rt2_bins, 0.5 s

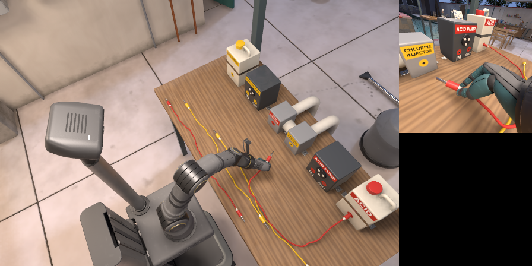R 529 39 928, 53 25 -81, 41 -91 -1, 0, tips 13 30 105, 14 47 106, 6 37 55. Base. Camera 120 -319 2106, 16 48 -86, 88 -47 -10

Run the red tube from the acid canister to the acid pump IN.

0 147 57 130 128 128 57 255 128 128 128 128 128 128 128 128 128 128 128 128
